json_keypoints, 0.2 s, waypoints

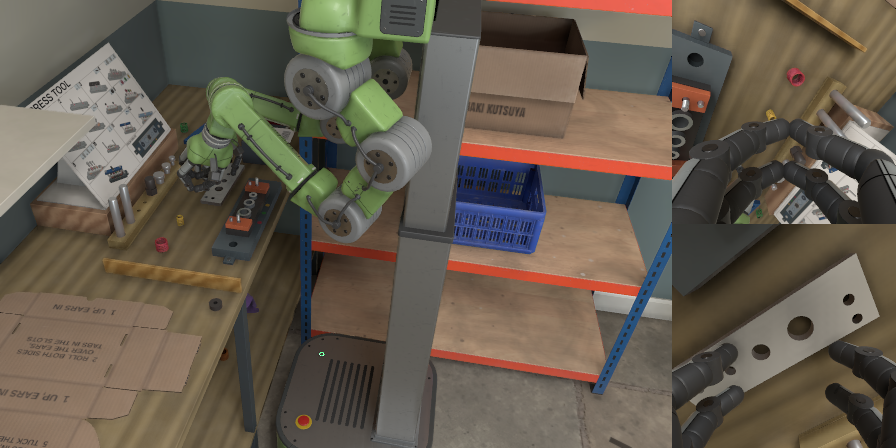R 468 -211 44, 17 -1 -99, 53 84 8, 67, tips 19 -42 147, 18 41 147, -18 41 147, -18 -41 147. L 398 81 220, 45 -16 -88, 83 44 34, 0, tips 18 10 146, 18 -3 146, -18 -6 146, -18 7 146. Base. Camera -97 1131 985, 13 -78 -62, -98 -19 3
{"right": {"points": [447.8, -208.9, 162.2, 445.0, -247.5, 40.5, 491.1, -173.8, 47.3], "thumb": [18.6, -41.7, 146.7], "index": [18.4, 41.5, 146.9], "middle": [-18.4, 40.8, 146.8], "ring": [-18.4, -40.7, 146.8]}, "left": {"points": [343.9, 100.9, 325.3, 406.1, 85.6, 223.4, 389.5, 76.8, 216.5], "thumb": [18.4, 10.0, 145.9], "index": [18.4, -3.0, 146.0], "middle": [-18.4, -6.3, 146.1], "ring": [-18.4, 6.7, 145.8]}, "base": [0.0, 0.0, 0.000]}

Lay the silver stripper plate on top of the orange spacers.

{"right": {"points": [449.9, -211.6, 165.2, 431.4, -241.8, 42.3, 497.9, -183.7, 50.0], "thumb": [18.6, -42.3, 146.7], "index": [18.4, 42.4, 146.9], "middle": [-18.4, 41.6, 146.8], "ring": [-18.4, -41.6, 146.8]}, "left": {"points": [344.1, 101.0, 325.3, 406.3, 85.7, 223.3, 389.7, 76.9, 216.4], "thumb": [18.4, 8.2, 145.5], "index": [18.4, 0.5, 144.6], "middle": [-18.4, -2.6, 144.5], "ring": [-18.4, 3.5, 144.5]}, "base": [-0.1, 0.0, 0.000]}
